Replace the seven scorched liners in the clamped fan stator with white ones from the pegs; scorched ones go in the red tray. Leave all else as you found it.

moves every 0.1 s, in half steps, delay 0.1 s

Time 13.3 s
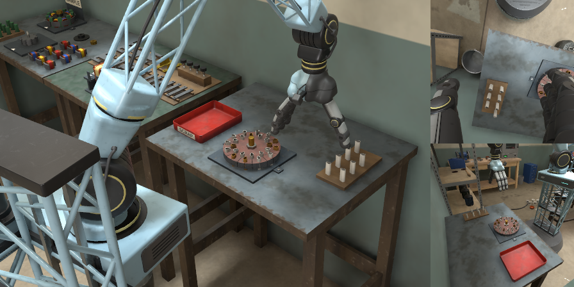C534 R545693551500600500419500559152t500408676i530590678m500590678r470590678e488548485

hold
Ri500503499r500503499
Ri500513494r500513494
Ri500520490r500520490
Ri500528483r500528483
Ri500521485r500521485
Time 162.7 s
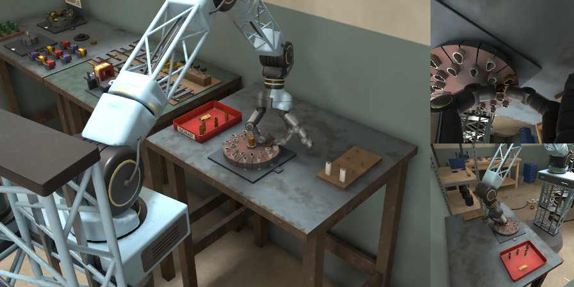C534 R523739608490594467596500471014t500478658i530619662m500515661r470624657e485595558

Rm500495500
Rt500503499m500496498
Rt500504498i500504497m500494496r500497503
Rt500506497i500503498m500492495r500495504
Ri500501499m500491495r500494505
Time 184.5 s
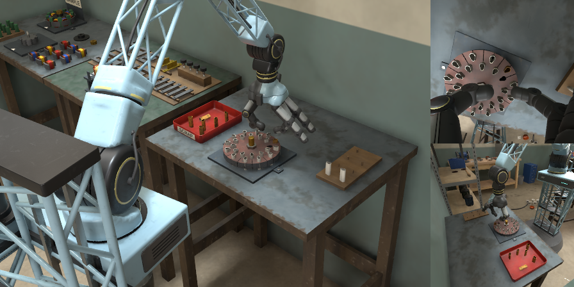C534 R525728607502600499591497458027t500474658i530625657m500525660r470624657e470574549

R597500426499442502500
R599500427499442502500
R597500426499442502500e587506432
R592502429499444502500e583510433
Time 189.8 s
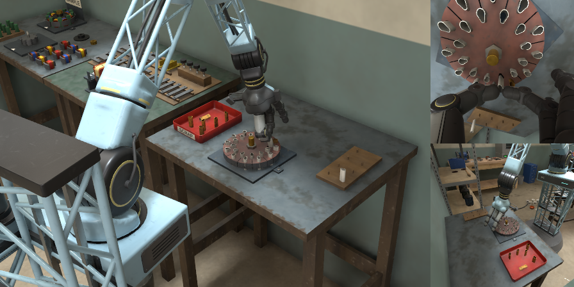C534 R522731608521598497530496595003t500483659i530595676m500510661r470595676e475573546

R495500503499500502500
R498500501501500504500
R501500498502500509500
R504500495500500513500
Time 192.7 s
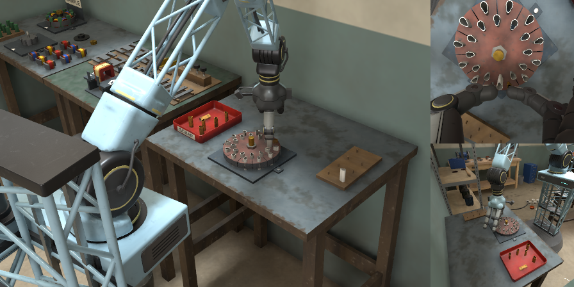C534 R523730609500600500512500599013t500480658i530624658m500517661r470623659e495576534

R501506498501502498500
R501506498t500504500m500495500
R500506500t500504500m500495500
R498510499t500504500m500496500
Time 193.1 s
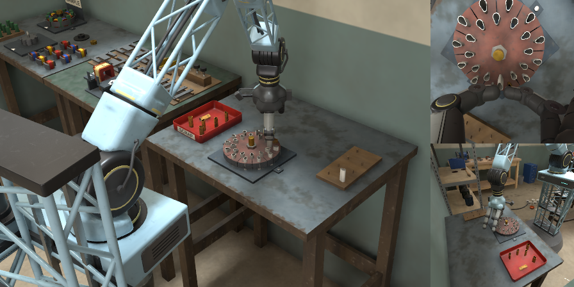C534 R523731609500600500513500599003t500485658i530624657m500512660r470624657e495576535

R498514499t500504500m500496500
R496518499t500504500
R497524497t500499500m500498500r500500501
R498530499t500501499i500496504m500495498r500497503
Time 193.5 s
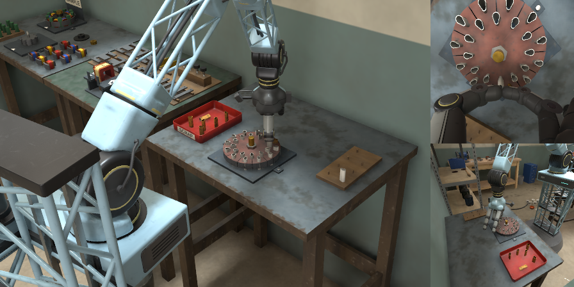C534 R523733609500600500513499599000t500489657i530625657m500508660r470624657e495577536

R498532499t500503498i500493506m500493496r500493506
R500534500i500493506m500493497r500493506
R501536498i500492506r500492506
R499536498i500492506r500492506
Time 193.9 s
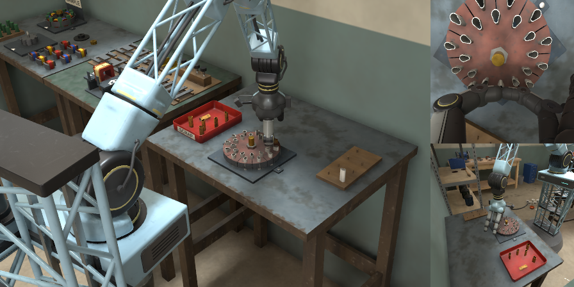C534 R523737609500600500513500599000t500489655i530619662m500507658r470619662e496580538

R499534498i500492506r500492506
R499532498i500492505r500492505
R499534498i500492505r500492505
R499534498i500492505r500492505
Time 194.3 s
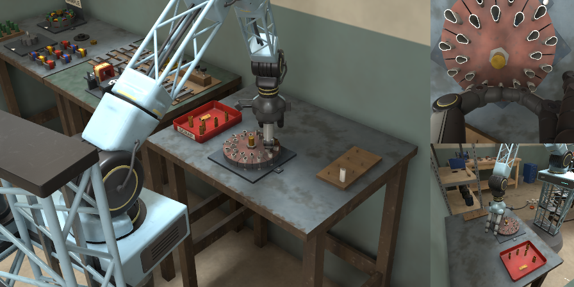C534 R523739608501600501513499599000t500489653i530610669m500507656r470610668e497581539

Ri500492505r500492505
Ri500494503r500493504
Ri500497501r500496502
R499532498m500494501
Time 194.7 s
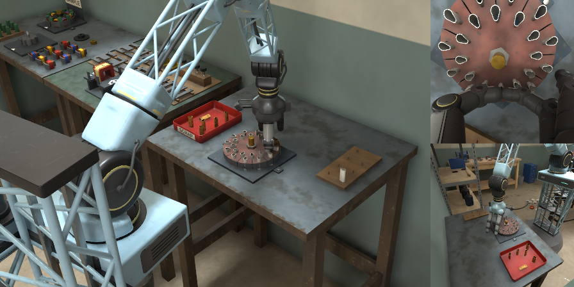C534 R523740608501600501513499599000t500489653i530600674m500508655r470600674e496581539

R499522498t500500503i500507496m500498502r500506496
R499510498t500495505i500516490m500505504r500516490
R499486498t500492505i500519488m500510505r500522485
R500462500t500492504i500517488m500510504r500518487
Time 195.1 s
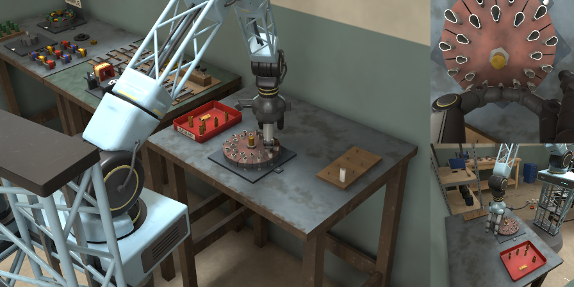C534 R523739608500600500513500599000t500488654i530609669m500509657r470609669e496581538

R511458512500496500500t500494502i500512491r500512490
R522476523500490500500r500506495
R527510527499490502500
R522530523499492502500
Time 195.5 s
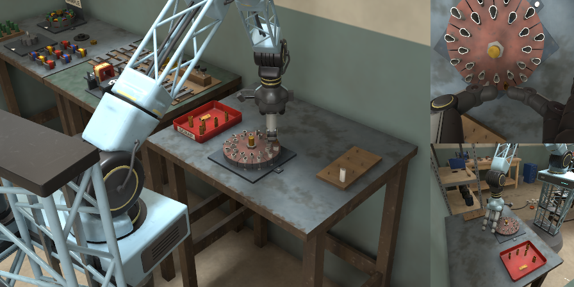C534 R526733612500600500509500600013t500481658i530624658m500517660r470624657e496579536

R513530512500496500500
R505518504
R500508500
hold
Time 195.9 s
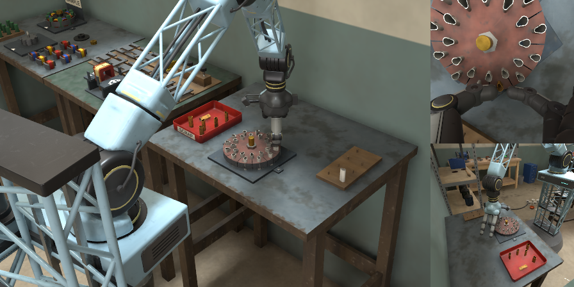C534 R528738614500600500506500600014t500480658i530625657m500518660r470625657e500585539

hold
hold
R498502499t500503500m500498500
R498504499500498500500t500506500m500495500
R498504499
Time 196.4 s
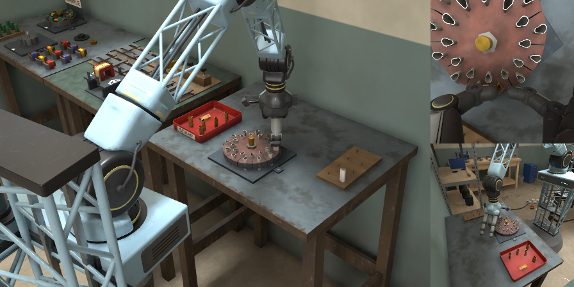C534 R528739614500600500506500600012t500481658i530625657m500517660r470625657e500585539

Rt500499500m500495500
Rt500499499m500495500
Rm500495500
Rm500498500
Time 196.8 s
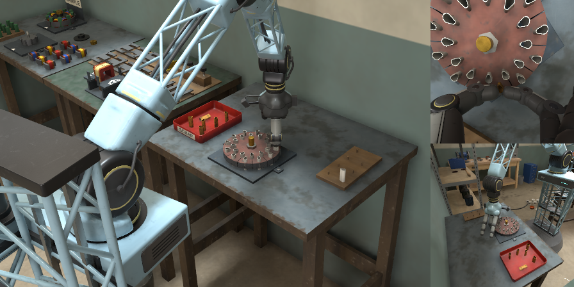C534 R528739614500600500505500600005t500482658i530625657m500511660r470625657e500585539

Rt500506497i500497502m500493495r500497503
Rt500515492i500493506m500480486r500493506
Rt500522486i500493506m500470475r500493506
Rt500523484i500492506m500468472r500492506
Rt500525484i500492506m500465471r500492506
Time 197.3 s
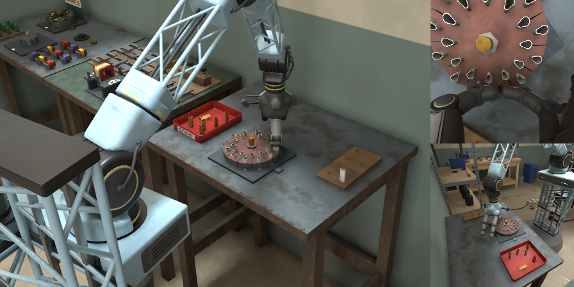C534 R528739614500600500505500600004t500483658i530619662m500510660r470619662e500585539

Ri500492506r500492506
R499498502i500492505m500465470r500492505
R499498502t500524483i500492505r500492505
R499496502i500492505r500492505
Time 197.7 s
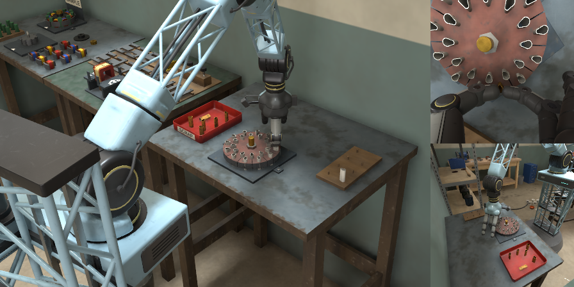C534 R528739614500600500505500600003t500484659i530610669m500510661r470610668e500585539

R499494502i500492505r500492505
R499492502
R499490502
R499488502
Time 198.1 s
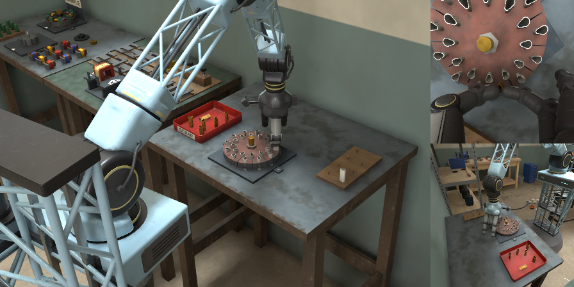C534 R528739614500600500505500600003t500484659i530600674m500510662r470601674e499585539

R500486500
R500486500
R500488500
R500488500
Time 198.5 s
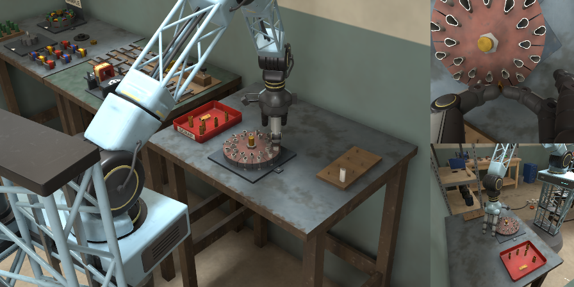C534 R528737614500600500505500600003t500484659i530599675m500510662r470600675e499584539

R500482500
R500482500
R500486500
hold
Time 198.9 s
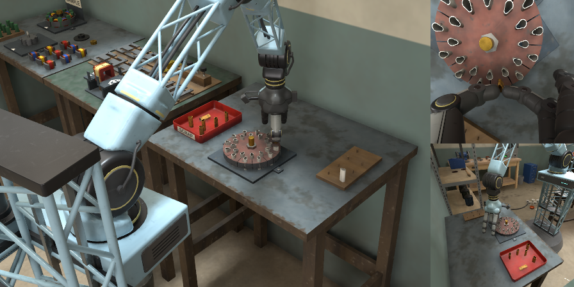C534 R528735614500600500505500600003t500484659i530599675m500510662r470600675e499583538

R500492500
hold
hold
hold
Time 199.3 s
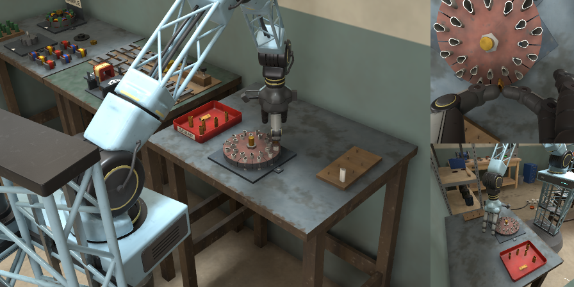C534 R528735614500600500505500600003t500484659i530599675m500510662r470600675e499582538

R500492500
R500490500
R501488498
R499488498
R498488499
